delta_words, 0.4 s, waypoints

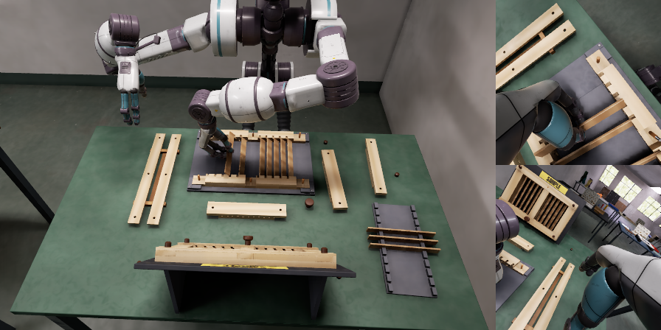R -377 776 921, 0 100 0, -3 0 -100, 119, tips 21 -14 152, 30 130 154, 6 130 155. L -81 999 917, 70 71 -6, 71 -70 -3, 0, tips 22 -48 153, 33 -69 154, 10 -68 154. Base. Camera 1055, 0 76 65, 100 0 0

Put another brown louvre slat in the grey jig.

R right 0t500500500i500500500m500500500 L right 2 down 5 away 2 tipnear 1 close 1t502485495i499508497m499509496 B500500500
